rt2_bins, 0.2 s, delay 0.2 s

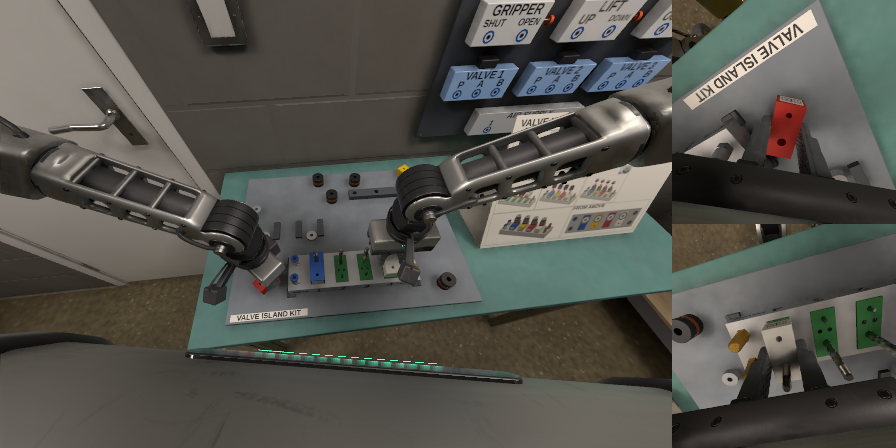R 312 -97 892, 0 0 -100, -15 99 0, 29. L 268 164 853, 0 0 -100, 58 81 0, 29. Base. Head 4 57. Camera 109 5 1330, 54 4 -84, 7 -100 0

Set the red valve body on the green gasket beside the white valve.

0 128 128 127 128 128 128 254 128 128 128 128 128 128 255 128 128 128 128 128
